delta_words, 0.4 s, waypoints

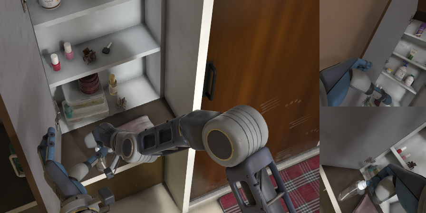R -154 1267 761, -18 97 18, -67 -26 69, 0, tips 17 37 68, 15 39 104, 5 36 63, -8 34 55. L -144 820 497, 28 13 95, 95 14 -30, 81, tips 13 10 103, 18 -89 104, 3 -89 105, -11 -90 102. Camera 1404, 1 82 58, 100 -1 0

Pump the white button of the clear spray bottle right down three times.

R right 1 down 4 near 1 tipnear 1 tipright 1t500500500i499504501m500500500r500500500 L right 0
